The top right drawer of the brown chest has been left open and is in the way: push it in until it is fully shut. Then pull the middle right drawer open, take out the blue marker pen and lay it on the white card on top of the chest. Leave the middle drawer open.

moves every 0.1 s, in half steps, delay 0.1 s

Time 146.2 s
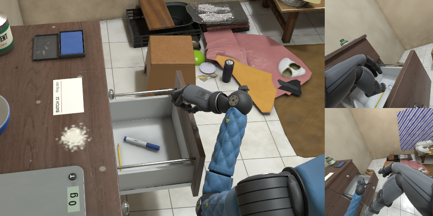C548 R622666450425562477481514597096t517487622i529606623m506607625r482607621e713690449 L525751479470592527582539459030t517475623i526429625m506428624r487460566e544755390

L421506481519476477500e457496483
L441502484515482483500e477498487
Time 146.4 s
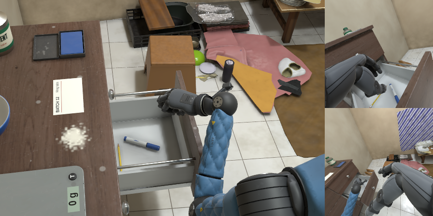C548 R622666450425562477482514597096t517487622i529606623m506607625r482607621e713690450 L516752477476592531590533471034t517478624i526428625m506428625r487460567e539755388

L463500490511488489500e490500493
L480498495e498500498
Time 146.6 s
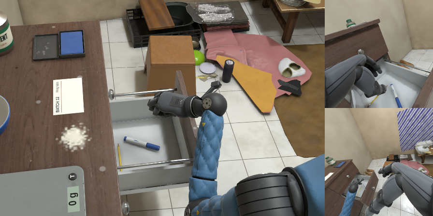C548 R622666450425562477482514597096t517487622i529606623m506607625r482607621e713690449 L510752476480592535593529478034t517479624i526428625m506428625r487460567e536755386

L494498496502498500500e500500502
hold
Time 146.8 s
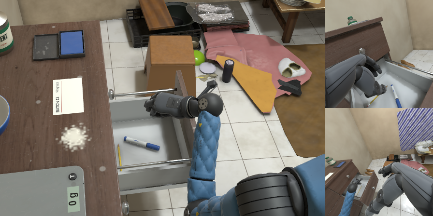C548 R622666450425562477481514597096t517487622i529606624m506607625r482607621e713690449 L509752476480591536594528480035t517479624i526428625m506428625r487460567e536755385

hold
L498506502496508502500
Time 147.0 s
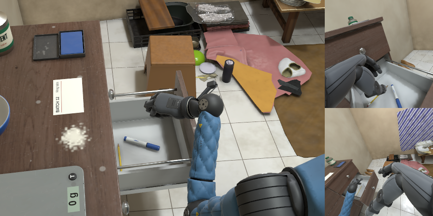C548 R622666450425562477481514597096t517487622i529606623m506607625r482607621e713691450 L509752475480591536594528480035t517479624i526428625m506428625r487460567e536756385

L494516506492518502500
L488528507488530503500
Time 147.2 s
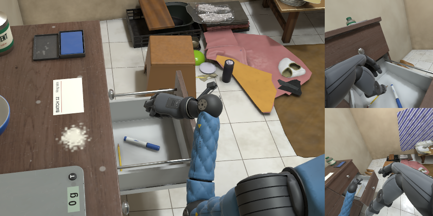C548 R622666450425562477481514597096t517487622i529606624m506607625r482607621e713690450 L508754476481592535593528475035t517479624i526428625m506428625r487460567e535756385

L485536509484540505500
L483542511482544507500
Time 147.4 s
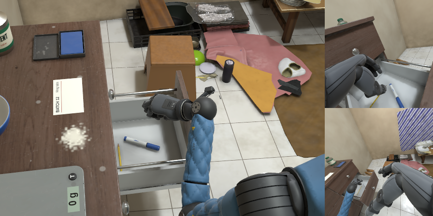C548 R622666450425562477481514597096t517487622i529606623m506607625r482607621e713690450 L507758477484593532588528462035t517479624i526428625m506428625r487460567e532755382

L483546513480548507500
L483546513480550507500
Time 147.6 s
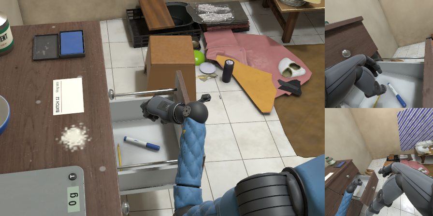C548 R622666450425562477482514597096t517487622i529606624m506607625r482607621e713690450 L505763478486595527580527446035t517479624i526428625m506428625r487460567e527755379

L483548513480550505500
L483548513480550505500
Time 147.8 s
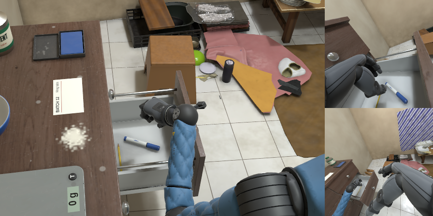C548 R622666450425562477482514597096t517487622i529606623m506607625r482607621e713690449 L503768480489597522567523430035t517479624i526428625m506428625r487460567e522753377

L483546513480550507500e450466501
L483546513482550507500
